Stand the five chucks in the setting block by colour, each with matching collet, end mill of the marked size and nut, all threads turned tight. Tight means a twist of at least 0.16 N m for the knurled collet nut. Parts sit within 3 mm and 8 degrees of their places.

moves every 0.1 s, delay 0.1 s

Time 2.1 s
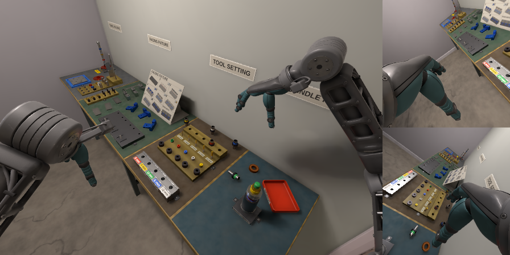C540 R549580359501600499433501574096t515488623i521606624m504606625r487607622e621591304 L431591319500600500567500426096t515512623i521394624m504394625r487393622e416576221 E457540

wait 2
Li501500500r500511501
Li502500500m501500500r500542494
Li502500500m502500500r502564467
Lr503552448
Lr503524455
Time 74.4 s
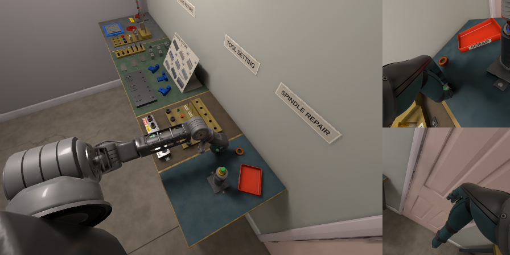C556 R589576165499600500589501546096t515488623i521606624m504606625r487607622e543592096 L532692346500600500401500485006t515469624i516440625m507456566r490459558e425639311 E563556

Lm500499497r500499498
Lt501493498i501508498m500499499r500499499
Lt500498499i500503499m500500501r500500501
Lt500501500i500499500r500501501
Lt500503500i500497500
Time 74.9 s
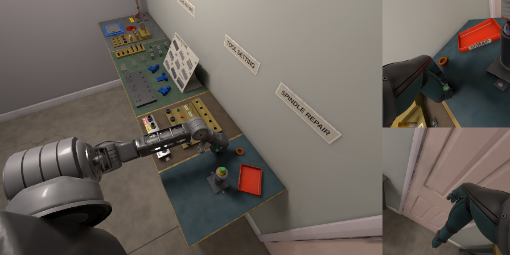C556 R589576165499600500589501546096t515488623i521606624m504606625r487607622e543592096 L532692346500600500401500485008t515470624i515439626m507456565r490458557e425639311 E563556

Lt500503500i500496500
hold
Lt500501500i499497500m500500502r500500502
Lr500501505
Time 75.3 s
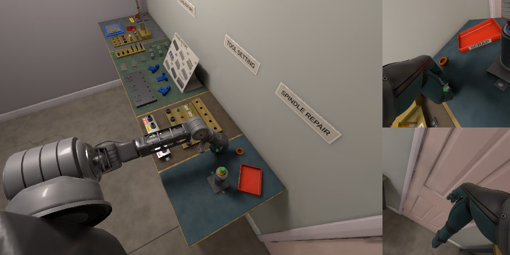C556 R589576165499600500589501546096t515488623i521606624m504606625r487607622e543593096 L532692346500600500401500485012t515473624i515435626m507456565r490459557e425639311 E563556

Lm500502504r500501506
Lm500502505r500501506
L499499500r500500504
hold
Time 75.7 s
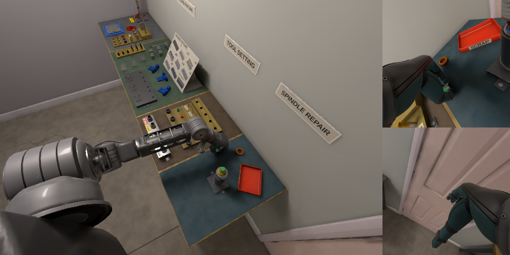C556 R589576165499600500589501546096t515488623i521606624m504606625r487607622e543593096 L532692346500600500401500485012t515473624i515434626m507458571r490460565e425639311 E563556

L500499500m499500502
Lr500500501
Lt500496500i501506500m499498503
Lm500498502
Lt500496500i501506500
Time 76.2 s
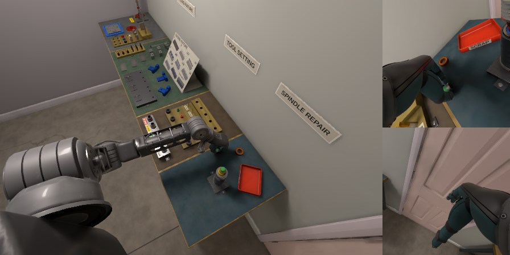C556 R589576165499600500589501546096t515488623i521606624m504606625r487607622e543593096 L532691346500600500401500485008t515470624i516438626m506457574r490460566e425639311 E563556

Lt500499500
Lt500497499i500505498
Lt501492498i501509497m500500497r500500497
hold
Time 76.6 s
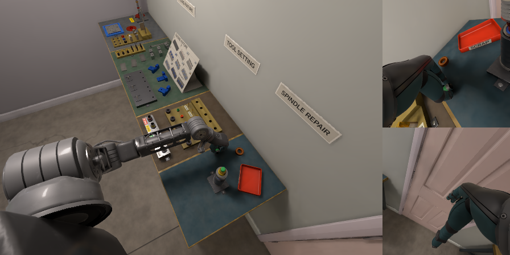C556 R589576165499600500589501546096t515488623i521606624m504606625r487607622e543593096 L532691346500600500401500485008t515471624i516440626m506456574r490460566e425639311 E563556

Lt501491498i501508498m500500497r500500497
Lm500500497r500500497
Lm500500497
Lm500500497r500500497
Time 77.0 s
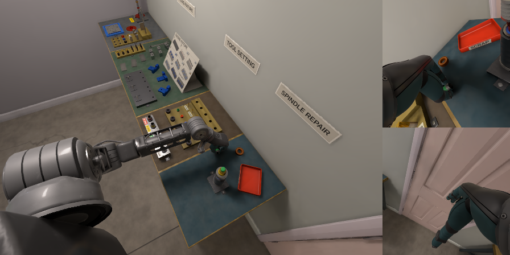C556 R589576165499600500589501546096t515488623i521606624m504606625r487607622e543592096 L532691346500600500401500485007t515470624i516440626m506456569r490460561e425639311 E563556

hold
Lm500500497r500499497
hold
L500498501
L499495502m500500497r500499498
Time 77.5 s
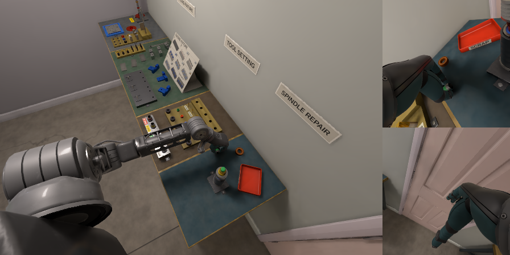C556 R589576165499600500589501546096t515488623i521606624m504606625r487607622e543592096 L532691346500600500401500485007t515470624i516440626m507456566r490459558e425639311 E563556

L499492504
L499491505
L500490506
L499491508
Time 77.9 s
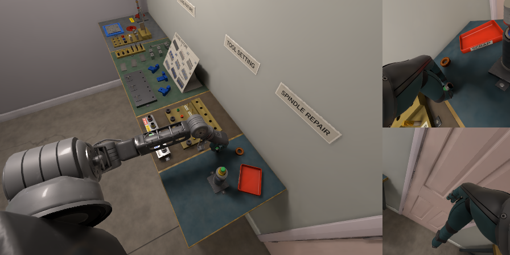C556 R589576165499600500589501546096t515488623i521606624m504606625r487607622e543592096 L532689347500600500401500485007t515470624i516440626m507456564r490458556e425638312 E563556

L499493508
L499495508
hold
hold
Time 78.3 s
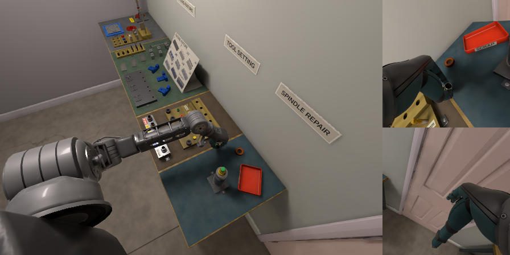C556 R589576165499600500589501546096t515488623i521606624m504606625r487607622e543593096 L532686350500600500401500485007t515470624i516440626m507456564r490458556e425637314 E563556

hold
L500500500
hold
L499499502
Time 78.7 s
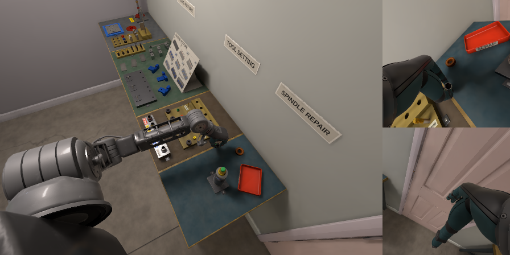C556 R589576165499600500589501546096t515488623i521606624m504606625r487607622e543593096 L532686350500600500401500485007t515470624i516440626m507456564r490458556e425637314 E563556

L499498505
L499497508
L499498510
L498499510
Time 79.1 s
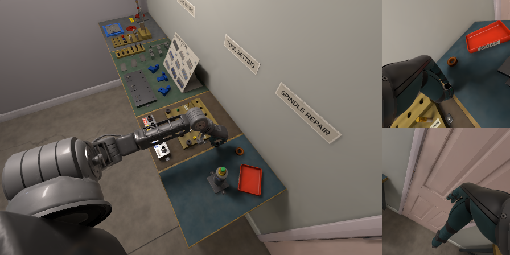C556 R589576165499600500589501546096t515488623i521606624m504606625r487607622e543593096 L531685353500600500401500485007t516470624i516440626m507456564r490458556e425637316 E563556

L498499510
L499496508
L500491504
L500486501
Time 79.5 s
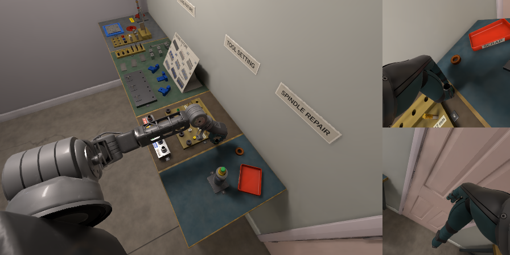C556 R589576165499600500589501546096t515488623i521606624m504606625r487607622e543593096 L531683356500600500401500485007t516470624i516440626m507456564r490458556e425635317 E563556

L500484500
L500487500
hold
hold
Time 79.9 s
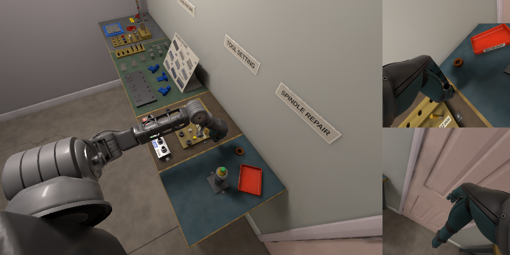C556 R589576165499600500589501546096t515488623i521606624m504606625r487607622e543593096 L531679356500600500401500485007t516470624i516440626m507456564r490458556e425635318 E563556

hold
L496492501499504500500
L491483502499508500500
L482475504498512501500
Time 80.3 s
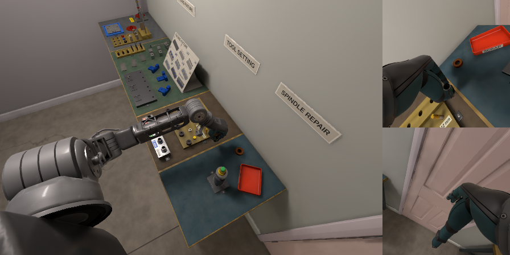C556 R589575165499600500589501546096t515488623i521606624m504606625r487607622e543592096 L529676356500600499400500490007t516470624i516440626m507456564r490458556e423633320 E563556

L476473504497515502500e486484514
L470476505496518502500
L467481506496520502500t499491497m500499499r500499499
L465489507496520502500
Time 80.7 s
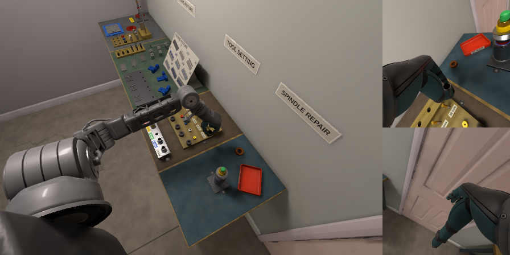C556 R589575165499600500589501546096t515488623i521606624m504606625r487607622e543592096 L518666358497600495401498514007t515470624i515440626m507456563r490457556e417626325 E563556

L465495507496519501500
L464500506496519502500
L464500505496520502500
L466500506497520502500t502492498
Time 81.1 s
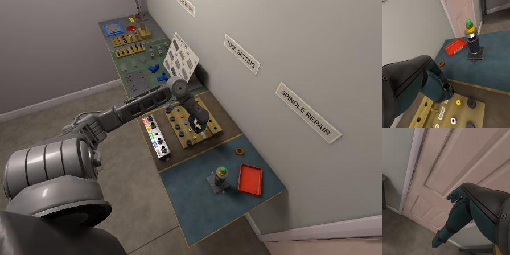C556 R589575165499600500589501546096t515488623i521606624m504606625r487607622e543592096 L503665360493599492409497540007t514469624i515440626m507455563r490457555e412621328 E563556

L466501506497519502500
L466501506496519502500
L466500506496519502500
L466500506496520502500
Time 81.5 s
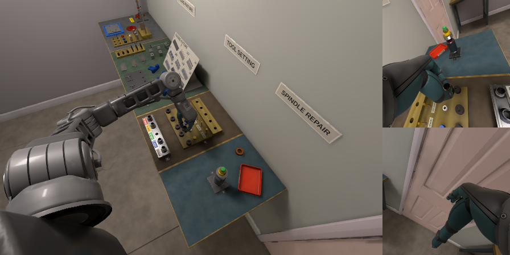C556 R589575165499600500589501546096t515488623i521606624m504606625r487607622e543592096 L491665362489599489421498561007t515469624i515440626m507455563r490457555e410618329 E563556

L465500506497520502500
L464501506497519502500
L463501506497519502500e493481509
L462501506496519503500e491471513
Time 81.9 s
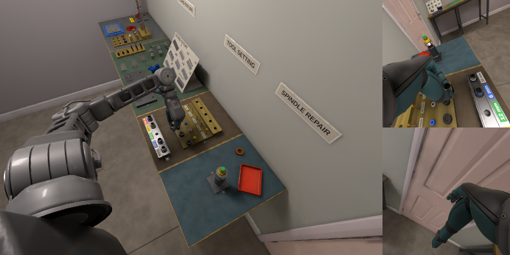C556 R589575165499600500589501546096t515488623i521606624m504606625r487607622e543592096 L476666364485598488440500580007t515469624i515440626m507455563r490457555e408613331 E563556

L461502506496520503500e491464516
L463507506497519502500e493465515
L467513505497517501500e497475511
L477517504498510501500e501489506
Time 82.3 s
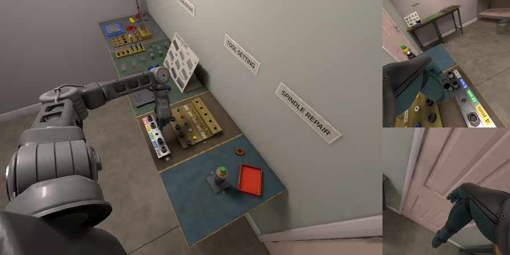C556 R589576165499600500589501546096t515488623i521606624m504606625r487607622e543593096 L459668366478597489466503594007t515469624i515440626m507455563r490457555e404599338 E563556

L489516502499504501500
L497510501
hold
hold
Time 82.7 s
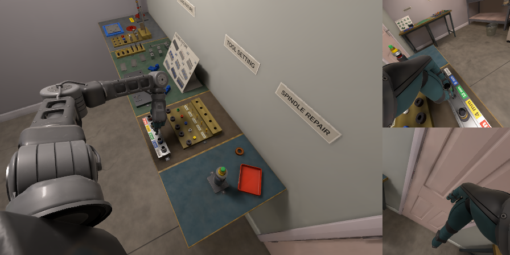C556 R589575165499600500589501546096t515488623i521606624m504606625r487607622e543592096 L456673367477597488469504595007t515469624i515440626m507455563r490457555e405598338 E563556

hold
Li502509497
L499501499t501491498i502510497
L498503499500499500500
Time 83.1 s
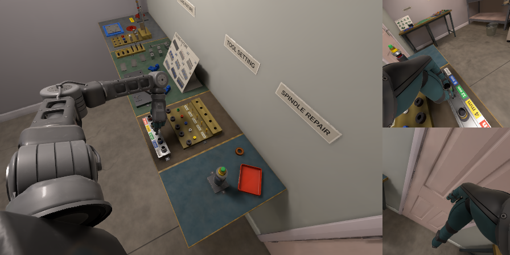C556 R589575165499600500589501546096t515488623i521606624m504606625r487607622e543592096 L456673367477597489469504595007t515470624i516440626m507455563r490457555e405599338 E563556

L498503499500498500500t501490498
L498503499500498500500
L498504499
L499506499
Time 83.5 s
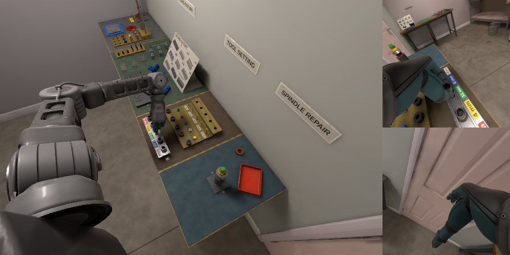C556 R589575165499600500589501546096t515488623i521606624m504606625r487607622e543592096 L455674366478597488467504594007t515469624i516440626m507455563r490457555e404599338 E563556

L500506500
L500506500
L500505501
L501506501
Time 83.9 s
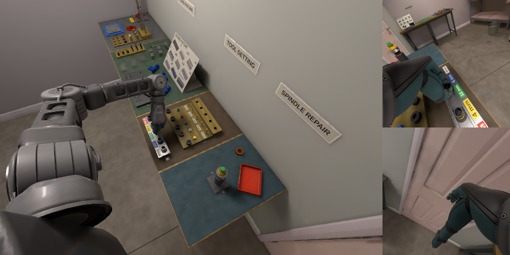C556 R589575165499600500589501546096t515488623i521606624m504606625r487607622e543592096 L455677366477597488467504594007t515469624i516440626m507455563r490457555e405600337 E563556

L501505501
L501505500
L501505500
L501506501
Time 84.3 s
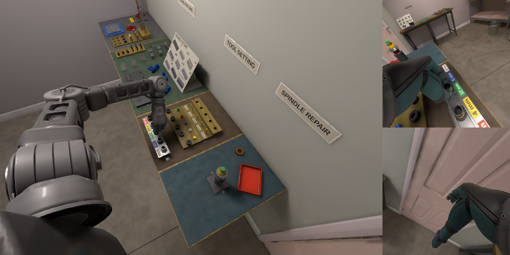C556 R589575165499600500589501546096t515488623i521606624m504606625r487607622e543592096 L456679366478597488467504594007t515469624i516440626m507455563r490457555e406602337 E563556

L501506501
L501505501
L501505500
L500504500
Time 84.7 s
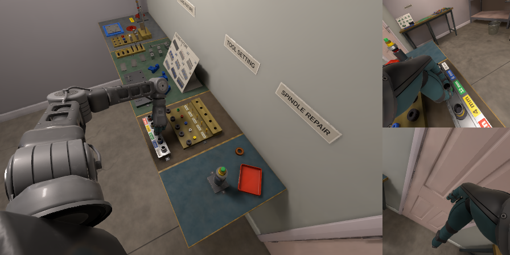C556 R589575165499600500589501546096t515488623i521606624m504606625r487607622e543592096 L456682367477597488467504594007t515469624i516440626m507455563r490457555e407603337 E563556

L500504500
L500504501
L500504500
hold
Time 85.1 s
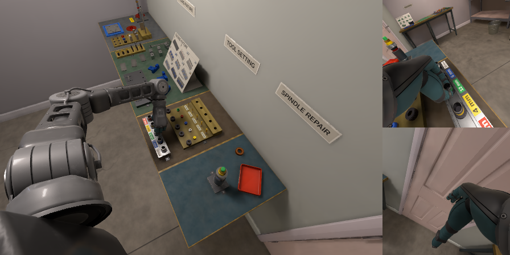C556 R589575165499600500589501546096t515488623i521606624m504606625r487607622e543592096 L456683367478597488467504594007t515469624i516440626m507455563r490457555e408604337 E563556

L500499500
hold
hold
L500500500
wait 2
L500500500500498500500t501495499i500505499
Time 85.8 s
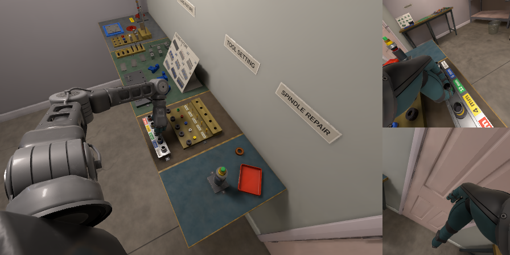C556 R589575165499600500589501546096t515488623i521606624m504606625r487607622e543592096 L456683367478597488467504594007t515469624i516440626m507455563r490457555e408604337 E563556

Lt500499500i500501500
L499500500500498500500t500502500i500498500
L500498500t500504500i500496500
L500491499t500504500
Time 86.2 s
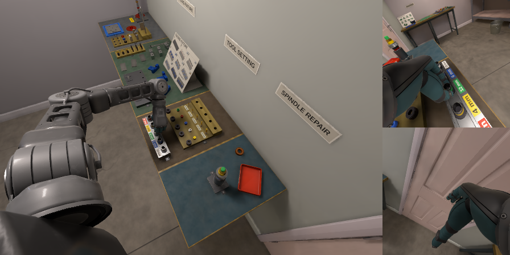C556 R589575165499600500589501546096t515488623i521606624m504606625r487607622e543592096 L456683367478597488464504593010t515471625i516437626m507455563r490457555e407604337 E563556

L500483500i500496500m500500501r500500501
L499474500t500499500m500500502r500502505
L499469500t500499500i500499500m500502507r500501505
L500471500m500502508r500501505
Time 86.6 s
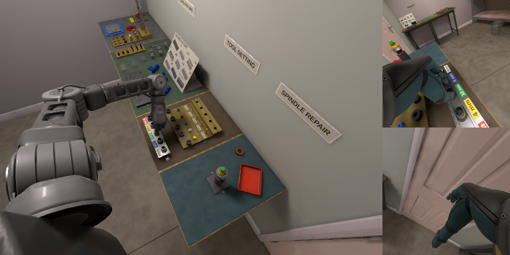C556 R589575165499600500589501546096t515488623i521606624m504606625r487607622e543592096 L456674367478597488464503593013t515473625i516434626m507455565r490458559e404599337 E563556

L500478500i499500499m500501507r500501505
L500488500m500500505r500501505
Lr500501504
hold
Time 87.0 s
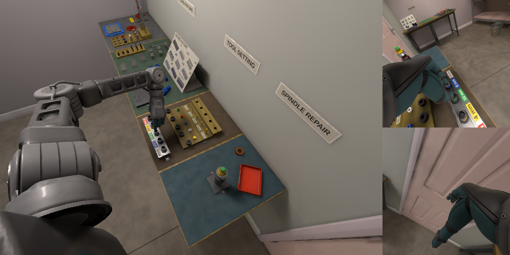C556 R589575165499600500589501546096t515488623i521606624m504606625r487607622e543592096 L456668367478597488464504593013t515473625i515434625m507457573r490459565e402598337 E563556

hold
Lt500501500i500498501m499500502
Lt499509501i500489502m499500511
Lt499523502i502476502m498485535
Lt500533500i506468499m498463547
Lt501530497i505475498m499442538
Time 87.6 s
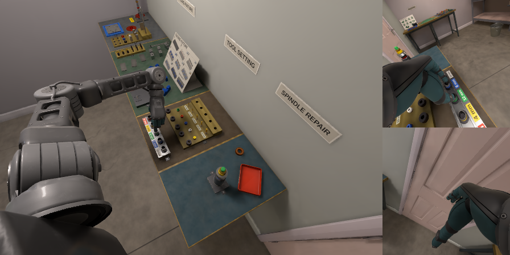C556 R589575165499600500589501546096t515488623i521606624m504606625r487607622e543592096 L456668367478597488464504593038t514487627i516416628m505452598r490460566e403598337 E563556

Lt501519496i507484497m502456517
Lm502472502
Lm502488499
hold
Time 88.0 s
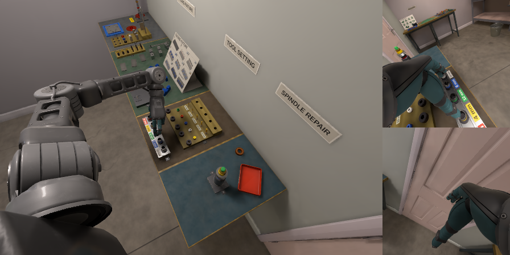C556 R589575165499600500589501546096t515488623i521606624m504606625r487607622e543592096 L456668367478597488464504593096t515512623i524395625m506399625r490460566e403598337 E563556

Lm500497500
hold
Lt500498501i500501500m500502500
L505501500501499499500t500482502i500512501m500512500
L513504499501497499500t500483501i500513501m500512500
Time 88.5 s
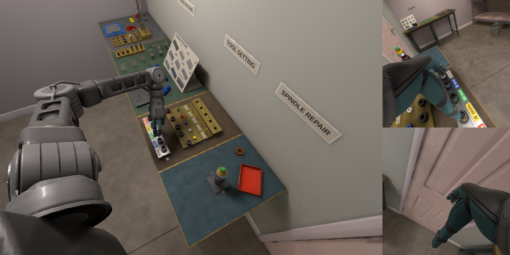C556 R589575165499600500589501546096t515488623i521606624m504606625r487607622e543592096 L456668367478597488464504593096t515512623i524395624m506394625r490460566e403598337 E563556

L525508497502493498500i500513500m500512500
L536512496503490496500t499491499i500511500m500512500e509508502
L544514495505487494500t499486500i500512500m500512500
L549516495506484493500t500485500i500512500m500512500
